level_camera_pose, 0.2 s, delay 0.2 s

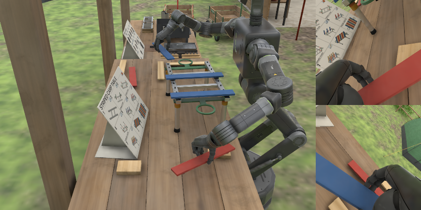R 22 707 1898, -2 100 0, -94 -2 -33, 40, tips 15 19 124, 23 74 125, 7 74 125, -10 42 56, -22 41 51. L 178 836 1001, -1 100 2, 54 3 -84, 40, tips 15 -18 124, 24 -73 125, 7 -73 125, -10 -43 56, -22 -42 51. Base. Camera 1717, -1 51 86, 100 1 0
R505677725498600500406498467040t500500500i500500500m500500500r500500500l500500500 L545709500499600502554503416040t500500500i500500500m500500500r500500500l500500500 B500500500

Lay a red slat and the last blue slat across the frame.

R522668700498600499439498421025t501517497i499492499m500491498l501499501 L545709500499600502554503416025t502483497i498508499m499509498
